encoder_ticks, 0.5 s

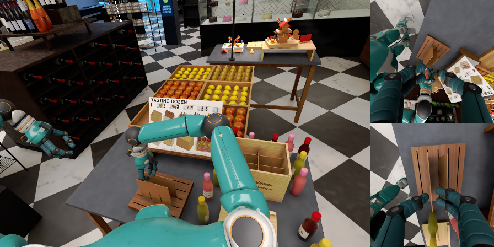R joints 106 28 -83 90 101 -82 112, 410 48 224, 0 -1 -100, 87 -49 0, 12, tips 0 -15 145, 12 15 147, -12 14 146. L joints 114 91 -90 88 -42 89 23, 435 317 427, 1 -49 -87, 100 1 1, 26, tips 0 22 146, 12 -21 147, -12 -21 147. Torso joints 485. Base. Camera -132 -125 902, 79 -2 -61, -11 -99 -11
3249,2368,1105,3076,3194,1113,3321,12,0,-15,145,12,15,147,-12,14,146,3347,3082,1022,3044,1570,3061,2314,26,0,22,146,12,-21,147,-12,-21,147,485,0,0,2048

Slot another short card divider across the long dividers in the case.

3241,2357,1101,3070,3186,1121,3316,13,0,-15,145,12,15,147,-12,15,146,3347,3082,1022,3043,1571,3061,2314,26,0,22,146,12,-21,147,-12,-21,147,485,0,0,2048
